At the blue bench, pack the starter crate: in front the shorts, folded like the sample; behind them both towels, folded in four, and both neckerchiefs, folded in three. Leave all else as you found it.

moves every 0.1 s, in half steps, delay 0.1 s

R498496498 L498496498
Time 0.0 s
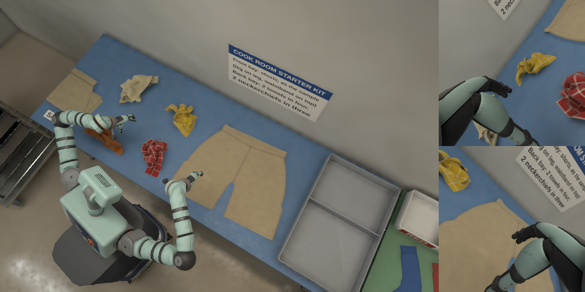C570 R457879342500600500567500574081t513490603i518589604m503590605e455845251 L370876415500600500433500426080t513510603i518411604m503410605e288862418

R498494498502500498500 L489496504500498500500
R498492500505500497500 L474494512498494500500
R498486500507500495500 L454492521496488501500
R498480500507498493500 L435488530496484501500
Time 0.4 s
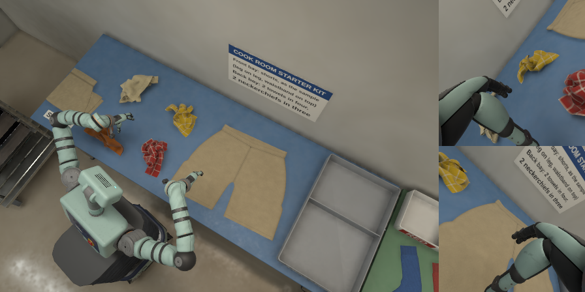C570 R458878343501600502567498574081t513490603i518589604m503590605e455845251 L366876417500600499436499423080t513510603i518411604m503410605e286862417

R498480500509498491500 L426486535496482501500
R500480500512498490500 L426488535493482503500
R500480500512498490500 L428488535493482503500
R500480500509500491500 L427488537495482503500
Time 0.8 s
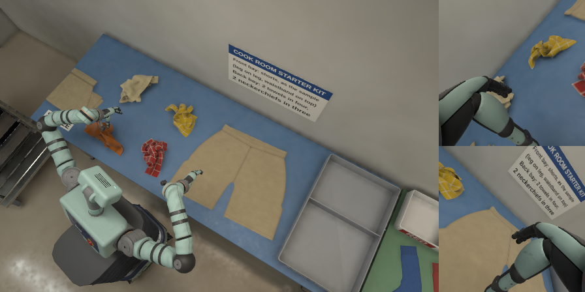C570 R458874343508599510565487575081t513490603i518589604m503590605e454845249 L350874425499600494447494416080t513510603i518411604m503410605e272861411

R500480500509500491500 L425488537495482503500
R500480500511498492500 L425488537493480503500
R500480500511498492500 L426488535493480503500
R500480500509500491500 L428486535495482503500
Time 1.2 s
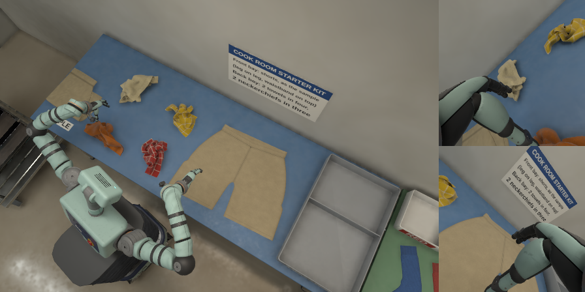C570 R458870344514597518563477574081t513490603i518589604m503590605e454846247 L334872433499599489460489409080t513510603i518411604m503410605e261859403

R500480500509500491500 L427488537495482503500
R500480500511498492500 L425488537495482503500
R500480500511498492500 L426488535495482503500
R500480498510498489500 L428488535495482503500
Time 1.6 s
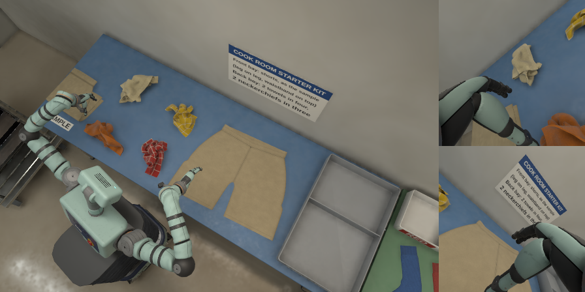C570 R459865345521594527561466572081t513490603i518589604m503590605e454847245 L316869443499599484474484405080t513510603i518411604m503410605e253857395

R500482498509500491500 L428488535495482503500
R500482500511500492500 L428488535495480503500
R500480500511498492500 L428488535495480503500
R502480500509498491500 L426488535495482503500
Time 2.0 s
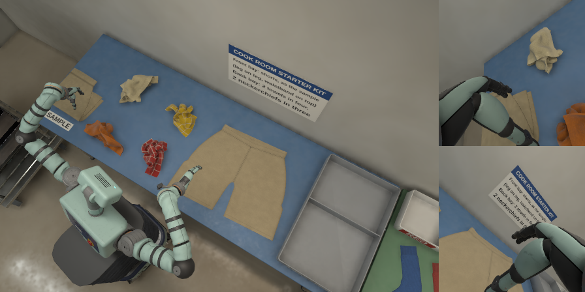C570 R459862345527590533558457569081t513490603i518589604m503590605e454848244 L301867450500598480487480403080t513510603i518411604m503410605e251857392

R502480500510498489500 L426488535495482503500e506506511
R500482500511498492500 L428488535495482503500
R500484500509500493500 L438490531495484503500
R500486498507500493500 L454490523497488504500
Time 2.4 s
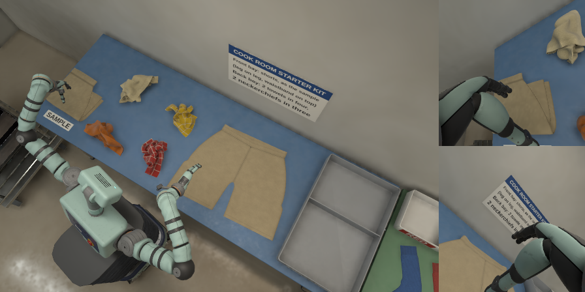C570 R459858346532586540554449567081t513490603i518589604m503590605e454849242 L285865458501597475501475403080t513510603i518411604m503410605e252857393

R501490496 L472492512500494502500
L490494502
L498496498500498502500
hold
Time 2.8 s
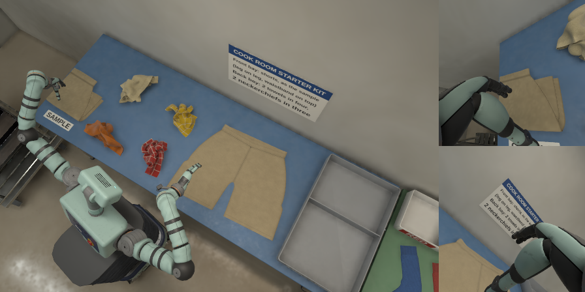C570 R460857346534584542553446565081t513490603i518589604m503590605e454849242 L280865461502597474505474404080t513510603i518411604m503410605e253857394

hold
hold
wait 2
R499494496 L501492496
hold
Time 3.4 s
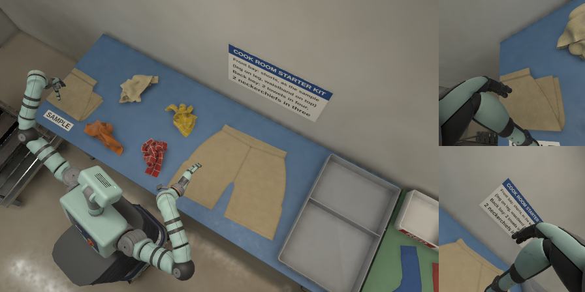C570 R460857346534584542553446565081t513490603i518589604m503590605e454849242 L280865461501597474506474404080t513510603i518411604m503410605e253857395

hold
hold
L499496496 B501498501
B504491503
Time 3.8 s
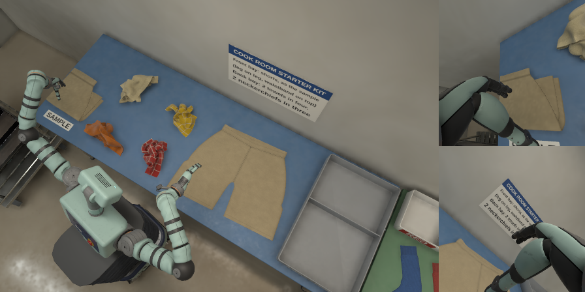C570 R460857346534584542553446566081t513490603i518589604m503590605e454849242 L280864460501597474506474404080t513510603i518411604m503410605e253857395

B509481507
B513471512
B518462516
B521455518
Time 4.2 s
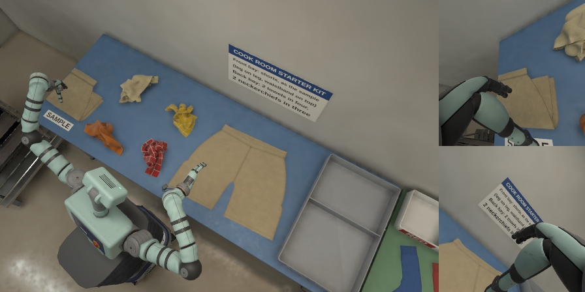C570 R468857347533584543551446567081t513490603i518589604m503590605e462849242 L285864456502596474508474404080t513510603i518411604m503410605e259857391

B524449520
B526444522
B528442524
R501498496 B528442524
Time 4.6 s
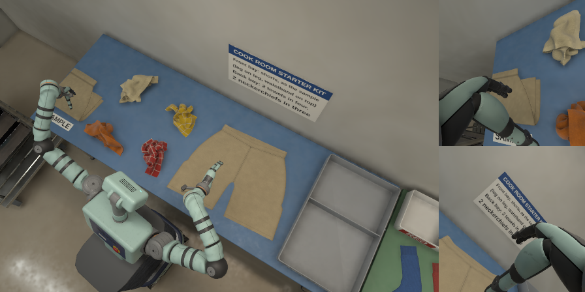C570 R491857349530584545546446570081t513490603i518589604m503590605e496849245 L301864444504597474515474405080t513510603i518411604m503410605e281857377

B527443523
B525447521
B522452519
B519459516
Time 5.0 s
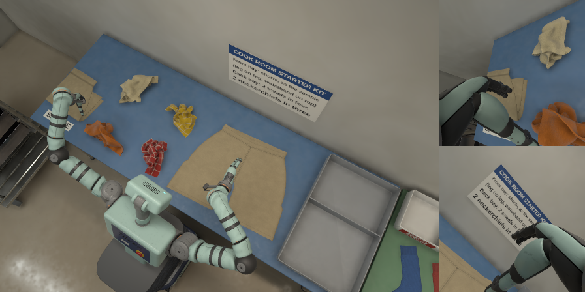C570 R512857353526584547541446573081t513490603i518589604m503590605e523849249 L316864435505597475522474406080t513510603i518411604m503410605e300857366

B515468513
B511477509
B506487505
hold
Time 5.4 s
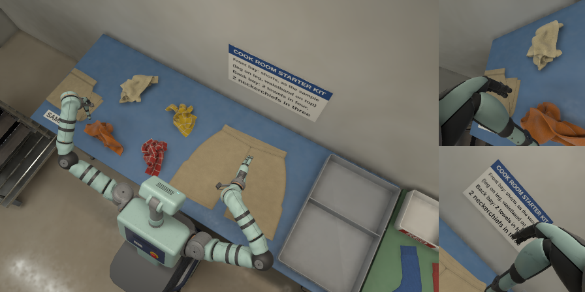C570 R521857355525584548539446574081t513490603i518589604m503590605e534849251 L323864432506597475524474407080t513510603i518411604m503410605e308857362

hold
L494500499
hold
hold
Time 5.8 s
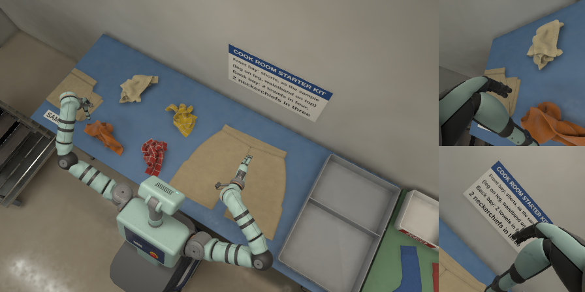C570 R520856355525584548539446575081t513490603i518589604m503590605e535849251 L322864432507597475524474407080t513510603i518411604m503410605e309857362

hold
hold
hold
hold
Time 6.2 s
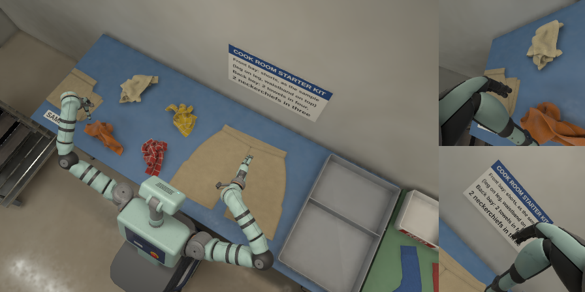C570 R521857355525584548539446575081t513490603i518589604m503590605e535849251 L322864432506597475524474407080t513510603i518411604m503410605e309857362

hold
R500498498
R494500499499498504500
R484504501500496510500
R473510506499492518500
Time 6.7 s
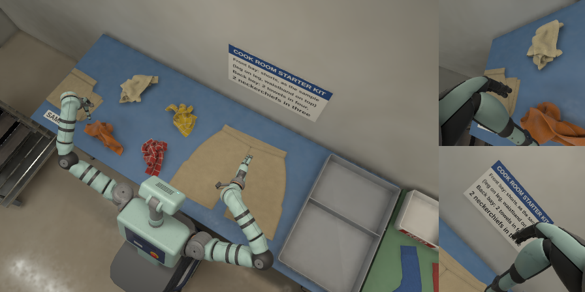C570 R520857355524584548539446575081t513490603i518589604m503590605e535849252 L322864432506597475524474407080t513510603i518411604m503410605e309857362

R460516510498488526500
R445518514499486534500
R431522513497484544500
R419520512496484554500e499490520
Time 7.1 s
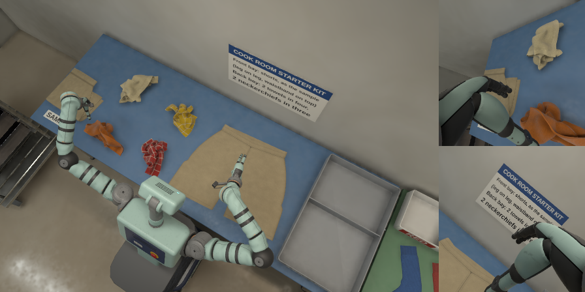C570 R508861358499588548543457579081t513490603i518589604m503590605e536848255 L322864432506597475524474407080t513510603i518411604m503410605e309857362

R410518508492484564500e499490522
R400512505489484573500e500492526
R392504503487486583500e499494530
R389492501482490592500e499492532
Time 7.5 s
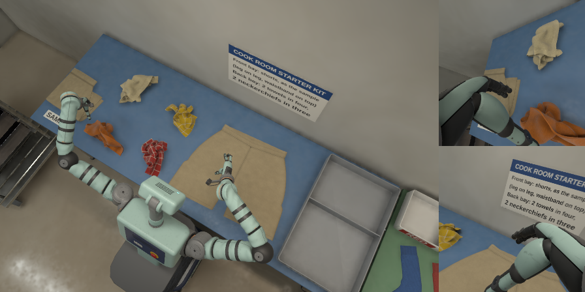C570 R489865360458581541548482586081t513490603i518589604m503590605e535846259 L322864432506597475524474407080t513510603i518411604m503410605e309857362

R391478497476492600500e500496536
R399464498469498607500e502500539
R411452502462504613500e500500540
R427444511455508618500e499502542
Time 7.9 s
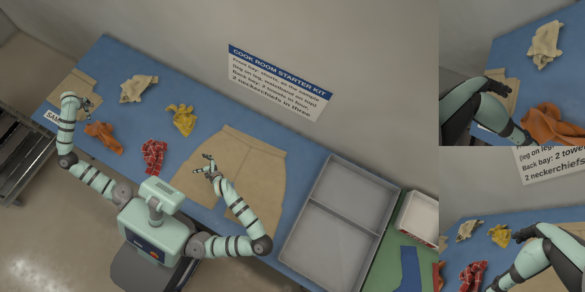C570 R461859360407528526535539585081t513490603i518589604m503590605e535845268 L322864432506597475524474407080t513510603i518411604m503410605e309858362

R446440520448514623500e499504546
R469442532440518624500e500508549
R491450543434522625500
R512462554432528625500
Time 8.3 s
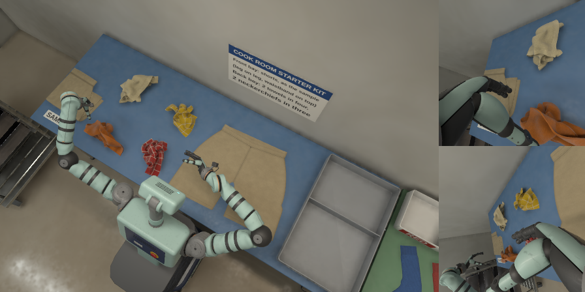C570 R451844367420456541484582555081t513490603i518589604m503590605e534845278 L322864432506597475524474407080t513510603i518411604m503410605e309857362

R529476559430530625500
R540490557428532622500e499520544
R547506550429532618500e502524539
R548522542429534614500e500524538
